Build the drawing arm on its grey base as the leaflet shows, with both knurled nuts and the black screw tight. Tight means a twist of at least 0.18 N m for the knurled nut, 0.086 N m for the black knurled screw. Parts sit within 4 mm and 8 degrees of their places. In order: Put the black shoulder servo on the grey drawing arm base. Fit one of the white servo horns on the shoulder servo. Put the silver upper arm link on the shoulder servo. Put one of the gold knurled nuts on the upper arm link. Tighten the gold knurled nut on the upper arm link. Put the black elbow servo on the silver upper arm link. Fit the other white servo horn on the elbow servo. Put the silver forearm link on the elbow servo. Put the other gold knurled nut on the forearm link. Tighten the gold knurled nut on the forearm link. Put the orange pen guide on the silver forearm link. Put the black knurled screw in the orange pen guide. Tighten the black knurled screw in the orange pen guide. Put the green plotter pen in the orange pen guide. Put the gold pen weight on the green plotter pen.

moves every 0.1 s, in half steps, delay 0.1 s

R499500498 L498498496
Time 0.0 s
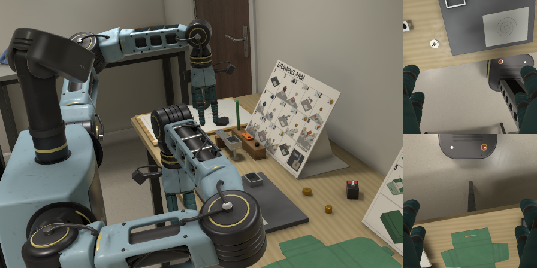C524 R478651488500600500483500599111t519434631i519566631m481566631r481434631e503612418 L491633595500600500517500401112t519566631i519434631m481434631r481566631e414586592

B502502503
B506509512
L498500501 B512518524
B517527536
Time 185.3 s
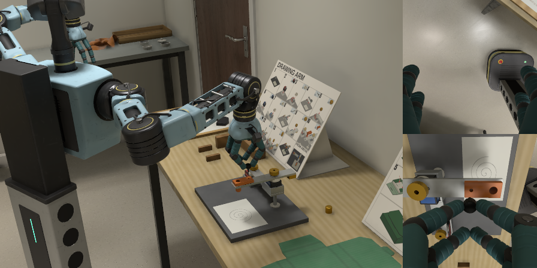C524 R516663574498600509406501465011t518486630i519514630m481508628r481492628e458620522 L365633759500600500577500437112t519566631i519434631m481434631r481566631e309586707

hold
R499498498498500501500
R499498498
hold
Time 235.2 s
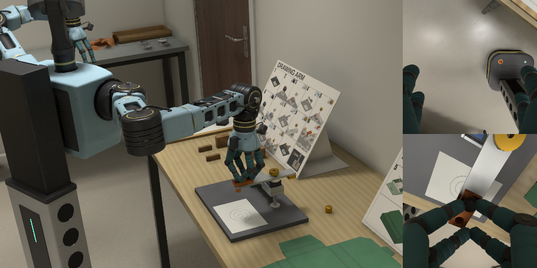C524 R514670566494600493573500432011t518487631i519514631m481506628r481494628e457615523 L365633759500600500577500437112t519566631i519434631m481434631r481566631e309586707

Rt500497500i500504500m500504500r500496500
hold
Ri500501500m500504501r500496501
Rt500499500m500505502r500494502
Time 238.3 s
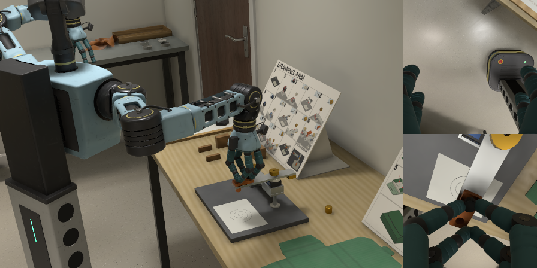C524 R514670567493600495561500420009t518488630i519513631m481506630r481496630e457615523 L365633759500600500577500437112t519566631i519434631m481434631r481566631e309586707

R492498508500566500500e500502500
R494498507500568500500e503506501
R495498509500568500500
R497498508500568500500
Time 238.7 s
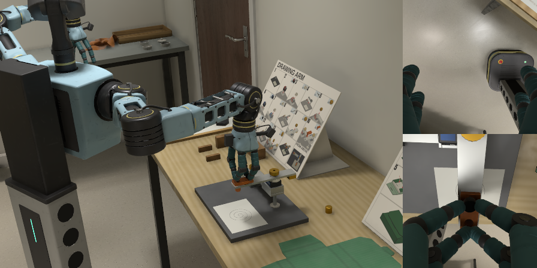C524 R513670568491600497528499404009t518488630i519513631m481506630r481496630e458615523 L365633759500600500577500437112t519566631i519434631m481434631r481566631e309586707

R497500508502562499500
R498500505502544499500
hold
hold
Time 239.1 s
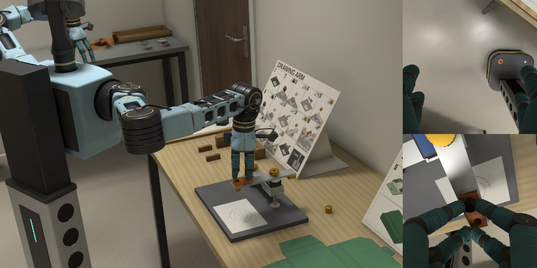C524 R513670570491600500499500400009t518488630i519513631m481506630r481496630e457614523 L365633759500600500577500437112t519566631i519434631m481434631r481566631e309586707

R499498498
hold
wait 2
R499498503500524500500
R500498504500544500500
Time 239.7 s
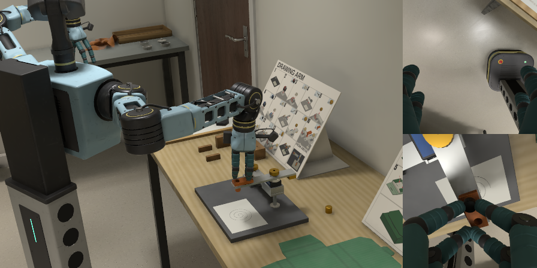C524 R513670570491600501491500400009t517488630i519513631m481506630r481496630e457614523 L365633759500600500577500437112t519566631i519434631m481434631r481566631e309586707

R500498504500540500500i499465476
hold
hold
hold
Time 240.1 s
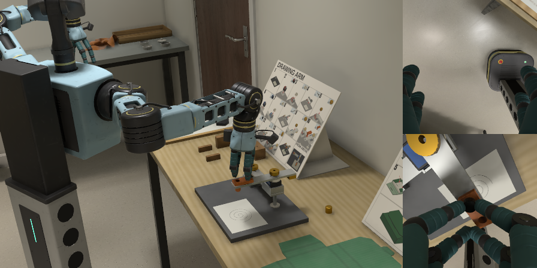C524 R513670570491600502478500402009t517487630i519513631m481506630r481496630e457613523 L365633759500600500577500437112t519566631i519434631m481434631r481566631e309586707

hold
Rt501512495i499480490m500482490r500518489
Rt500501500i500501500m500500501r500500499
Rt500498500i500502500m500502500r500498500
Rt500496500i500504500m500504500r500496500
Rt500493500i500505500m500510500r500489500
Rt501493500i500505499m500510500r500489500
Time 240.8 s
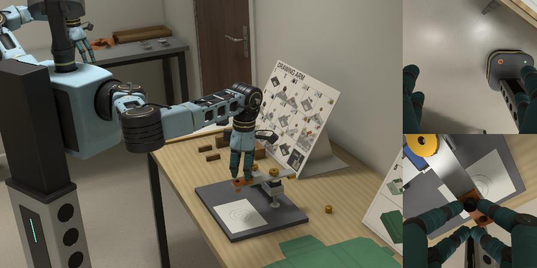C524 R513670570491600502478500402016t517484630i519516631m481509630r481492631e457613523 L365633759500600500577500437112t519566631i519434631m481434631r481566631e309586707

Rt501498501i500502500
Rm500505500r500495500
hold
hold
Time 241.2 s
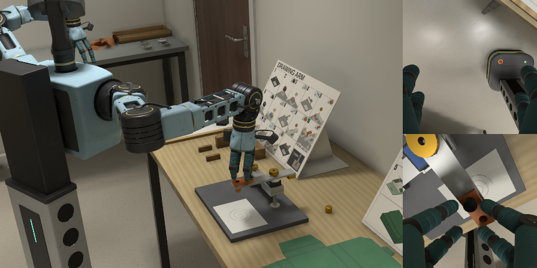C524 R513670570491600502478500402022t518481631i519519631m481519631r481482631e457613523 L365633759500600500577500437112t519566631i519434631m481434631r481566631e309586707

hold
R499478507e504504500
R498460520500498500500e514506503
R500456556500494500500e542504513
R500468593500490500500e571506524
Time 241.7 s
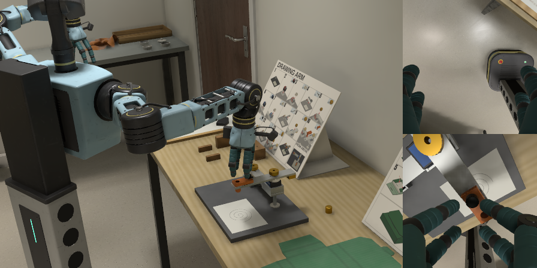C524 R513666573491600502479500402022t518481631i519519631m481519631r481481631e460614524 L365633759500600500577500437112t519566631i519434631m481434631r481566631e309586707

R501480626500486500500e598506541
R501488641500484500500e614512559
R499490648502484499500e617518572
R498490650503484501500
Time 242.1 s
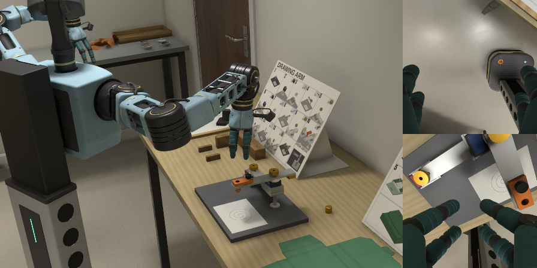C524 R513662595491600500487499401022t518481631i519519631m481519631r481481631e479616533 L365633759500600500577500437112t519566631i519434631m481434631r481566631e309586707

R496490651503484501500
R495492643502484499500
R496494610502486499500
R495496571504490498500
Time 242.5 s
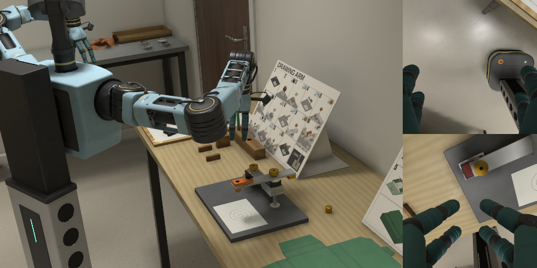C524 R513661621491600499497499400022t518481631i519519631m481519631r481481631e497621552 L365633759500600500577500437112t519566631i519434631m481434631r481566631e309586707

R497496545e522494536 Le503500501
R499496533502496499500e513480527 Le503500503
R500496530e511470526
R501496532500496500500e510466528
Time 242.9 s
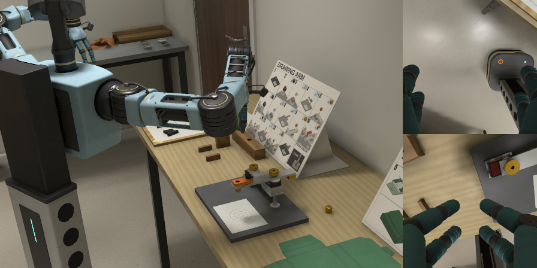C524 R513660630491600500501500400022t518481631i519519631m481519631r481481631e501618558 L365633759500600500577500437112t519566631i519434631m481434631r481566631e309586707

R501496532502496499500e509468527
R500496530502496499500
R498496542502496499500
R497494580502490499500
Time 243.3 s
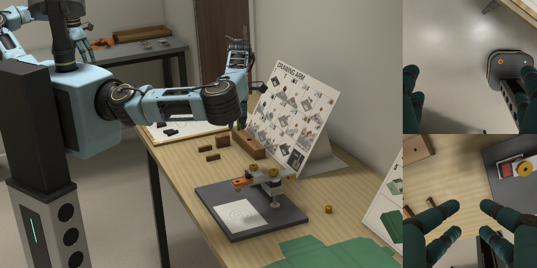C524 R513660636491600500504500400022t518481631i519519631m481519631r481481631e503613563 L365633759500600500577500437112t519566631i519434631m481434631r481566631e309586707

R498492618500486500500
R498492644499482498500
R494492652502482499500
R494492652504482498500e494474650
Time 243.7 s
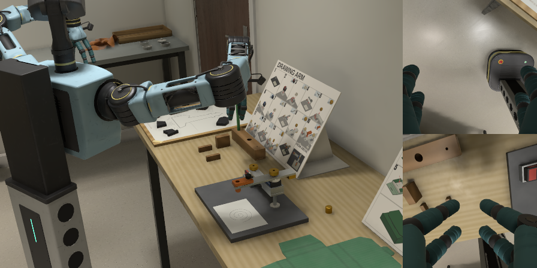C524 R513658657491600497512499401022t518481631i519519631m481519631r481481631e506607586 L365633759500600500577500437112t519566631i519434631m481434631r481566631e309586707

R493494648504482498500e479482652
R495496648504482498500e465494654
R494502641504482498500e452508655
R494514626504486498500
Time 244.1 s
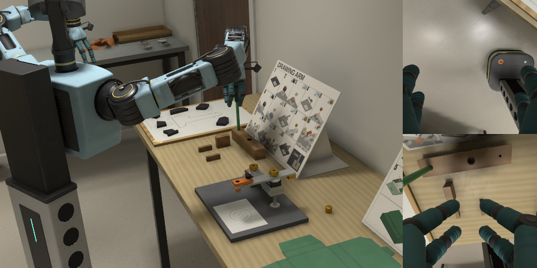C524 R512657687491600497524499403022t518481631i519519631m481519631r481481631e501605614 L365633759500600500577500437112t519566631i519434631m481434631r481566631e309586707

R495522596504488498500
R496518554
R498508520
hold
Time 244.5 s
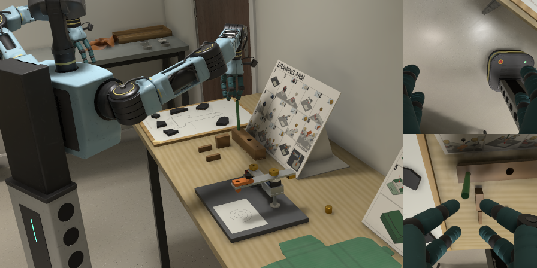C524 R512661700491600497529500404022t518481631i519519631m481519631r481481631e494608628 L365633759500600500577500437112t519566631i519434631m481434631r481566631e309586707

hold
hold
hold
hold
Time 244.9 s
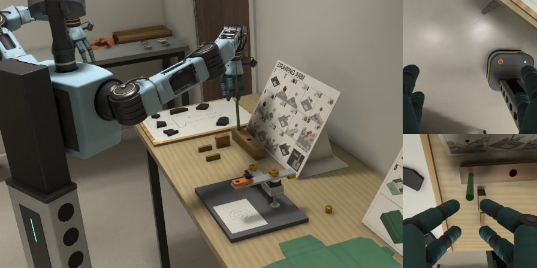C524 R512661700492600498530500404022t518481631i519519631m481519631r481481631e494608628 L365633759500600500577500437112t519566631i519434631m481434631r481566631e309586707

R500500496
R501500493
hold
hold
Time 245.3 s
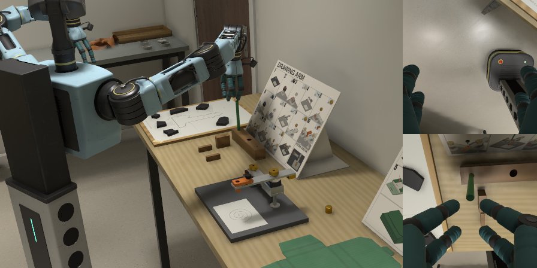C524 R512661700492600498530500404022t518481631i519519631m481519631r481481631e494608628 L365633759500600500577500437112t519566631i519434631m481434631r481566631e309586707

hold
R501516497
R502534499
R501540497501500497500
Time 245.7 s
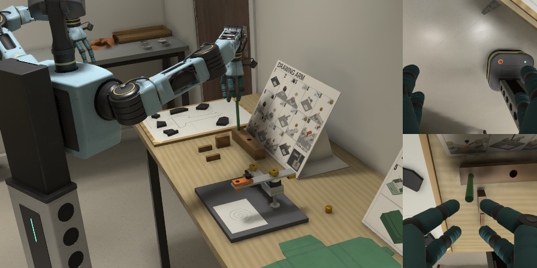C524 R512663700492600498530500404022t518481631i519519631m481519631r481481631e494609628 L365633759500600500577500437112t519566631i519434631m481434631r481566631e309586707

R501536497
hold
R498508496
R498502496
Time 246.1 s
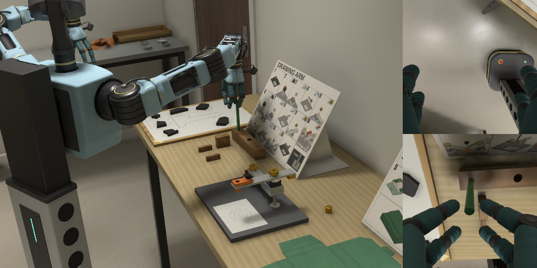C524 R512668700493600498530500404022t518481631i519519631m481519631r481481631e495611627 L365633759500600500577500437112t519566631i519434631m481434631r481566631e309586707

Rt500505500i500495500m500496500r500504500
hold
Rt500506500i500495500m500496500r500504500
Rt500506500i500495500m500496500r500504500
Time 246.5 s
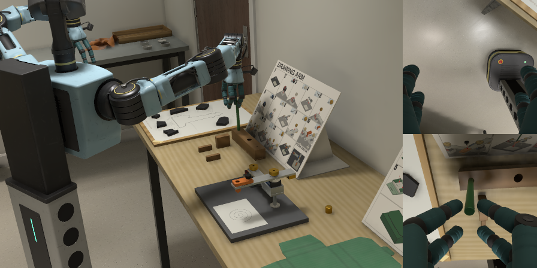C524 R512668700493600498529500404011t518487631i519514631m481515631r481485631e495611627 L365633759500600500577500437112t519566631i519434631m481434631r481566631e309586707

Rt500506500i500495500m500496500r500504500
Rt500506500i500495500m500496500r500504500
Rt500500499i500500499m500496500r500504500
Ri500500499m500496500r500504500
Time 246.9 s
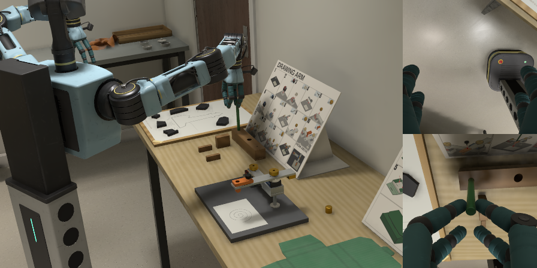C524 R512668700493600498530500404009t518489632i519514632m481511631r481490631e495611627 L365633759500600500577500437112t519566631i519434631m481434631r481566631e309586707

Rm500496500r500504500
Rm500496501r500504501
Rm500496500r500504500
Ri500498500m500499500r500501500
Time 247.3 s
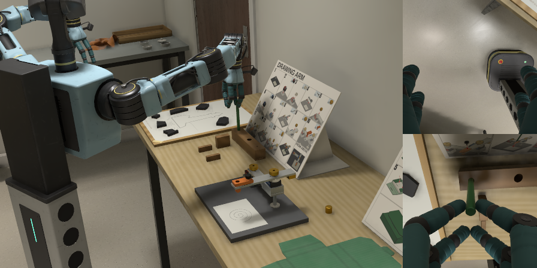C524 R512668700493600498530500404009t518488631i519514631m481507631r481493632e495611627 L365633759500600500577500437112t519566631i519434631m481434631r481566631e309586707

Rt500504499i500493498m500495497r500505497
Rt500505498i500491497m500493496r500507496
Rt500506498m500492496r500508496
Ri500492497m500493497
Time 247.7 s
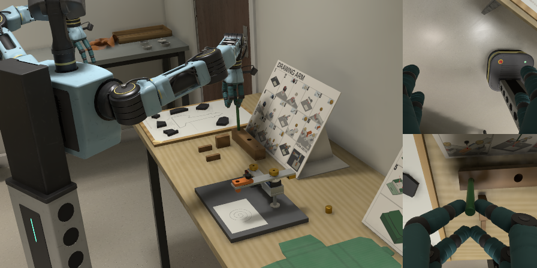C524 R512668700493600498530500404007t518489631i519512631m481506630r481494630e495611627 L365633759500600500577500437112t519566631i519434631m481434631r481566631e309586707

hold
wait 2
Re502518504
Re503532503
Re504542505
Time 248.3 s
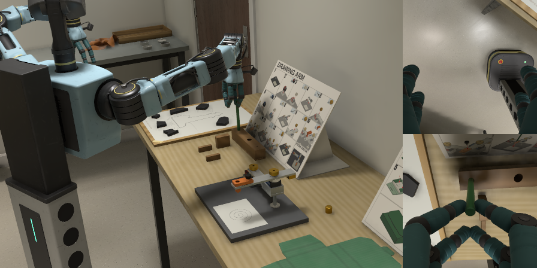C524 R512668700493600498530500404006t518489631i519512631m481506630r481494630e496614627 L365633759500600500577500437112t519566631i519434631m481434631r481566631e309586707

Re502540504
R500486496
R500464496
R500444496
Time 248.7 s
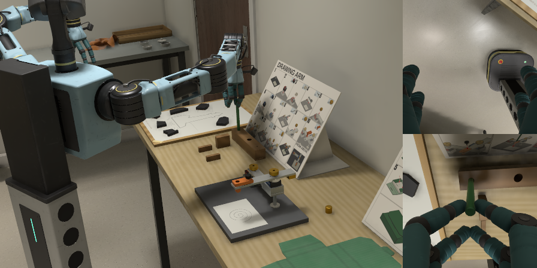C524 R512667700493600498529500404006t518489631i519512631m481506630r481494630e496617627 L365633759500600500577500437112t519566631i519434631m481434631r481566631e309587707

R500436494
R497442471
R496454439
R495466400
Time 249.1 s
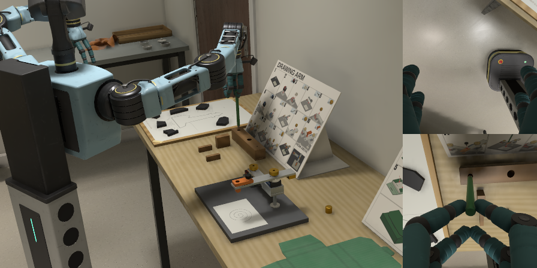C524 R512656696493600498530500404006t518489631i519512631m481506630r481494630e498614623 L364633759500600500577500437112t519566631i519434631m481434631r481566631e309586707

R493474370
R493478353
R491480350
R491482350497500503500
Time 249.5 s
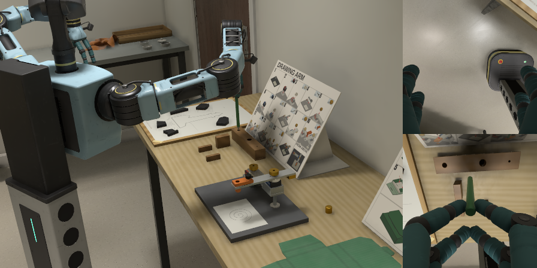C524 R511652676494600499530501404006t518489631i519512631m481506630r481494630e507615599 L365633759500600500577500437112t519566631i519434631m481434631r481566631e309586707

R492480352
R492478352
R492476352
R492474352
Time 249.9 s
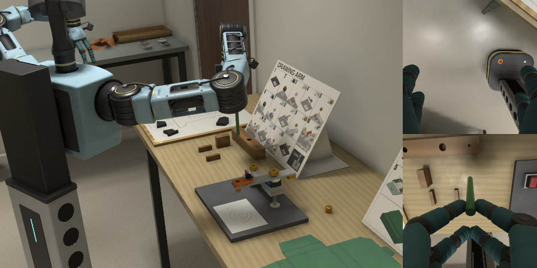C524 R510647646494600499529501404006t518489631i519512631m481506630r481494630e506617574 L365633759500600500577500437112t519566631i519434631m481434631r481566631e309586707

R492474352
R494478377
R495484415
R495490448
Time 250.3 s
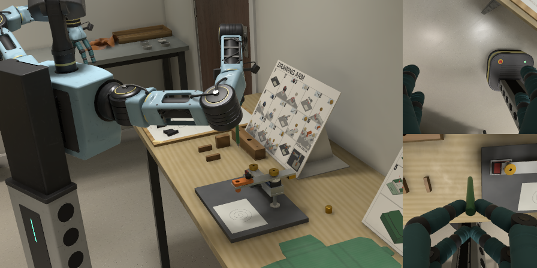C524 R509643624493600499529501404006t518489631i519512631m481506630r481494630e500618556 L365633758500600500577500437112t519566631i519434631m481434631r481566631e309586707

R498492464
R497494467
R497494467
R496494465
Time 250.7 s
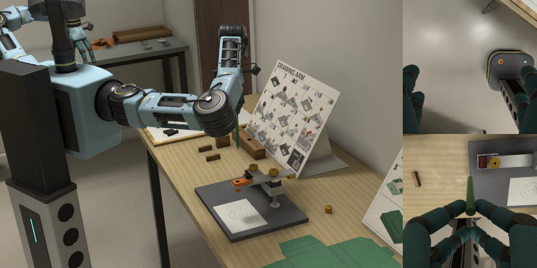C524 R508642619493600498529501404006t518489631i519512631m481506630r481494630e497619551 L365633759500600500577500437112t519566631i519434631m481434631r481566631e309586707

R497494467e484496477
R497492467e482496477
R497488447e464480455 Le503496501
R496482408e427460424
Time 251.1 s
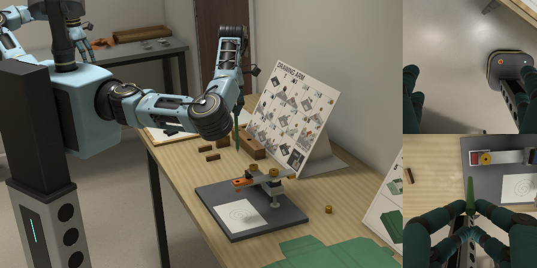C524 R508641612492600499529501404006t518489631i519512631m481506630r481494630e493619546 L365633759500600500577500437112t519566631i519434631m481434631r481566631e309586707

R493474370e388436404
R490466352e356414404
R488468353e343410427
R490472357e349424451
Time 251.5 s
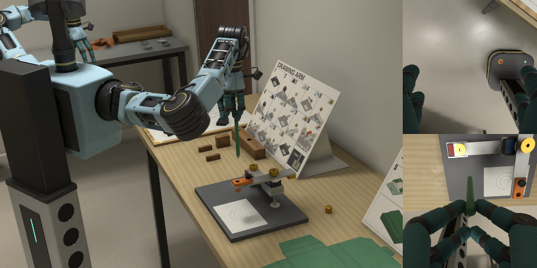C524 R507637591492600499529501404006t518489631i519512631m481506630r481494630e470605529 L365633758500600500577500437112t519566631i519434631m481434631r481566631e309586707

R490482368498502501500e376458468
R492494384
R495504415
R497506451
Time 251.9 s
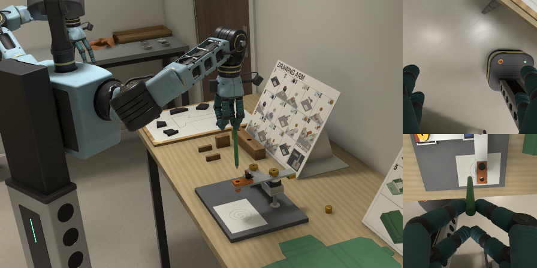C524 R506634567492600499529501404006t518489631i519512631m481506630r481494630e451601524 L365633759500600500577500437112t519566631i519434631m481434631r481566631e309586707

hold
hold
hold
hold
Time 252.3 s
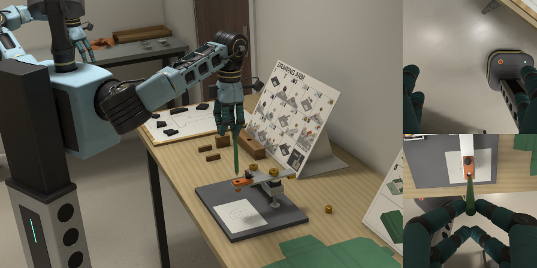C524 R506635565492600498529500404006t518489631i519512631m481506630r481494630e450601524 L365633759500600500577500437112t519566631i519434631m481434631r481566631e309586707

hold
R498510501499500498500
R499522503
R499526503
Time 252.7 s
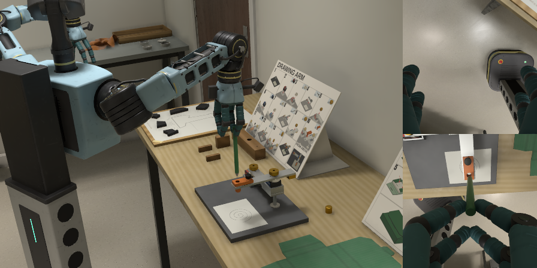C524 R506637565493600498529500404006t518489631i519512631m481506630r481494630e449601524 L365633759500600500577500437112t519566631i519434631m481434631r481566631e309586707

R500524500
R499520498
R499516498
R499514498
